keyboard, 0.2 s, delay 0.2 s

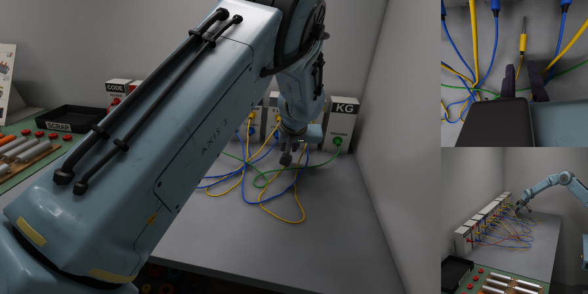R 185 357 677, 3 86 50, 100 0 -6, 20. Base. Camera 1238, 1 47 88, 100 -1 0

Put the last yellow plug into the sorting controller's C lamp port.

> d2 f2 w6 e4
